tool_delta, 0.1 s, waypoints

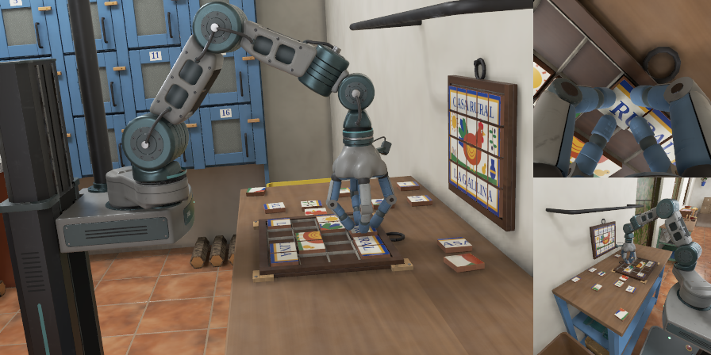R 164 362 1123, 0 100 0, 2 0 -100, 30, tips 0 -23 156, 26 0 157, 0 26 156, -23 0 157. Base. Camera 1224, -2 22 97, 100 8 0

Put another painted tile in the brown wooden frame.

R500500508500500500485t500506497i489500495m500491496r511500495 B500500500
